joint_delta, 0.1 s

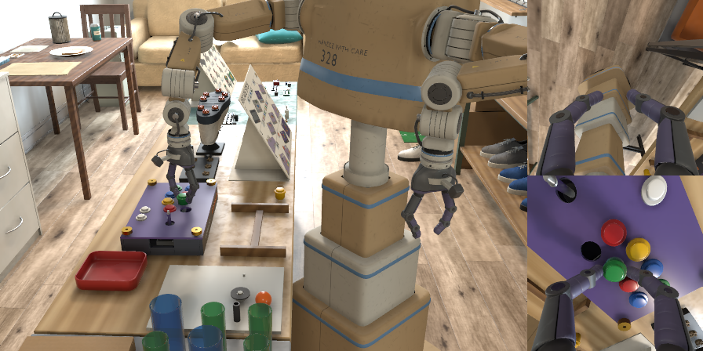R joints 88 19 -119 70 -60 6 -134, 456 -244 77, 2 0 -100, 13 -99 0, 28, tips 0 -23 146, 0 22 146. L joints 101 68 -114 137 -77 -8 -45, 246 369 162, 0 0 -100, 93 -37 0, 32, tips 0 24 146, 0 -24 147. Torso joints 590. Base. Camera 1116 912 749, -57 -70 -43, -77 64 -2

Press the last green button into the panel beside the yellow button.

R495497499494504499498485t500510497i500486495 L500500500500500500500501i500500500 B500500500
